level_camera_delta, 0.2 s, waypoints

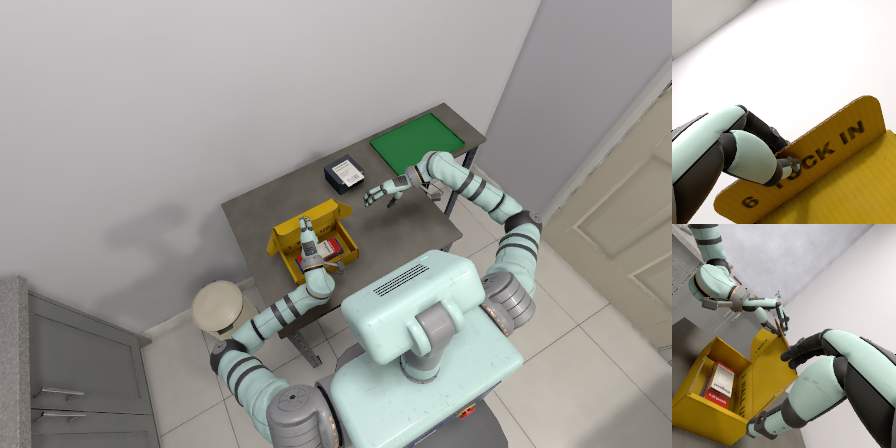R 73 819 574, -48 87 -12, -84 -50 -20, 70, tips 13 -2 105, 18 81 106, 3 81 105. L -145 812 518, -21 26 94, 13 96 -24, 0, tips 13 -34 104, 17 -44 106, 3 -44 105. Base. Camera 1852, -6 85 53, 100 7 0

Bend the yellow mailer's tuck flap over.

R499500501500500500500t500500500i500500500m500500500 L499524502513500508500t500489495i499510495m501505498 B500500500
